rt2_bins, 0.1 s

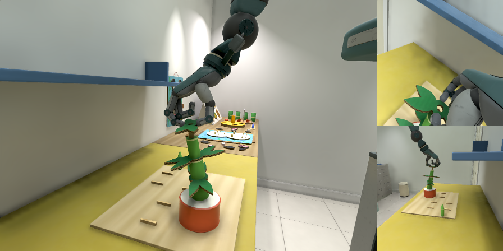R 560 88 235, -7 25 -97, 97 -22 -12, 15, tips 17 26 107, 17 66 108, 6 45 66. Camera 563 521 324, 0 -98 -19, -100 -1 4

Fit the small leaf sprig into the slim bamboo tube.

0 128 128 127 128 128 128 226 128 128 128 128 128 128 128 128 128
